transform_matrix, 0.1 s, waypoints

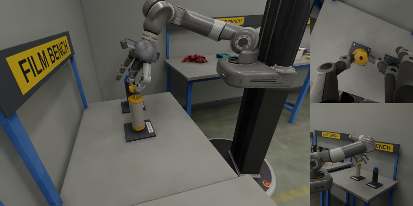R 575 316 222, 35 20 -91, 60 -80 5, 34, tips 0 -30 176, 30 100 174, 0 27 178, -30 99 174. Base. Camera 428 913 462, 10 -88 -47, -99 -9 -5
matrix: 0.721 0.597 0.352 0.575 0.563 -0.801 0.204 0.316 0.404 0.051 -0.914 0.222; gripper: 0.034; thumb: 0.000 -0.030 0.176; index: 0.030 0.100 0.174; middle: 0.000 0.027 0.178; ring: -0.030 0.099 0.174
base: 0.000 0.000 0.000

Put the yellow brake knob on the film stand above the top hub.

matrix: 0.721 0.600 0.346 0.573 0.566 -0.799 0.204 0.318 0.399 0.049 -0.916 0.213; gripper: 0.019; thumb: 0.000 -0.025 0.175; middle: 0.000 0.020 0.176
base: -0.001 0.000 0.000
